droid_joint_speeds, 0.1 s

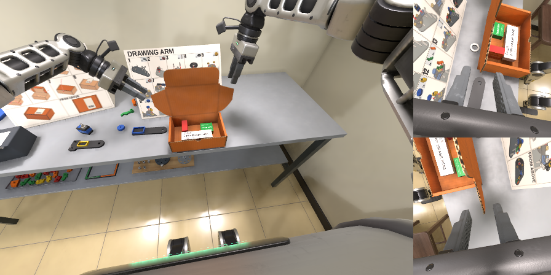R joints 104 23 -110 51 120 -83 -65, 589 -175 230, -2 21 -98, 100 -1 -2, 33. L joints 86 32 -89 47 132 -78 -81, 590 164 192, -2 -69 -72, -100 0 2, 35. Torso joints 426. Base. Head -8 52. Camera 114 -10 493, 61 -9 -78, -14 -99 0

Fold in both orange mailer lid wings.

[-0.22, 0.04, 0.02, 0.23, -0.15, 0.30, 0.14, 0.80, -0.20, -0.11, 0.02, 0.16, -0.10, 0.32, 0.08, 0.79, 0.001, 0.000, 0.000, 0.00, 0.00, 0.00]
